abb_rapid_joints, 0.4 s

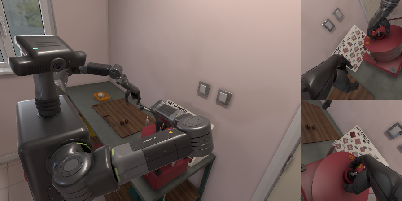R joints 106 21 -109 99 70 -52 61, 499 21 252, 0 0 -100, 87 49 0, 55, tips 15 11 125, 24 80 126, 7 81 126, -10 42 57, -22 41 52. L joints 128 65 -121 111 96 -53 17, 465 269 332, 0 0 -100, -89 46 0, 29, tips 15 -16 124, 15 -77 125, 6 -44 74, -10 -40 66, -22 -39 60. Torso joints 381. Base. Camera -46 -549 812, 56 71 -43, 80 -59 8
T_ROB_R: MoveAbsJ [105.9,20.6,-109.0,98.9,69.9,-51.8,60.5], vmax, fine, tool0;
T_ROB_R: g_MoveTo 55.0;
T_ROB_R: Set_thumb [15.0,10.7,124.7];
T_ROB_R: Set_index [23.9,80.3,125.5];
T_ROB_R: Set_middle [6.7,81.2,125.6];
T_ROB_R: Set_ring [-10.3,42.3,57.2];
T_ROB_R: Set_little [-22.0,40.8,51.6];
T_ROB_L: MoveAbsJ [128.4,65.3,-121.1,110.8,95.5,-52.9,16.9], vmax, fine, tool0;
T_ROB_L: g_MoveTo 29.4;
T_ROB_L: Set_thumb [15.0,-16.1,124.3];
T_ROB_L: Set_index [15.1,-77.0,125.4];
T_ROB_L: Set_middle [5.9,-43.9,74.5];
T_ROB_L: Set_ring [-10.0,-40.1,65.9];
T_ROB_L: Set_little [-21.7,-39.2,59.7];
Set_torso [381.2];
Set_base [0.0,0.0,0.0];

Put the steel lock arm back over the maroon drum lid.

T_ROB_R: MoveAbsJ [106.9,20.7,-108.1,98.9,71.6,-52.7,59.5], vmax, fine, tool0;
T_ROB_R: g_MoveTo 63.2;
T_ROB_R: Set_thumb [15.1,6.9,124.6];
T_ROB_R: Set_index [23.9,85.5,125.4];
T_ROB_R: Set_middle [6.7,85.6,125.6];
T_ROB_R: Set_ring [-10.3,40.4,64.8];
T_ROB_R: Set_little [-20.7,38.8,58.1];
T_ROB_L: g_MoveTo 29.5;
T_ROB_L: Set_thumb [14.5,-16.9,124.3];
T_ROB_L: Set_index [14.9,-76.8,125.3];
T_ROB_L: Set_middle [5.8,-43.9,74.4];
T_ROB_L: Set_ring [-10.0,-40.2,65.8];
T_ROB_L: Set_little [-21.5,-39.2,59.7];
Set_base [0.0,-0.1,0.0];
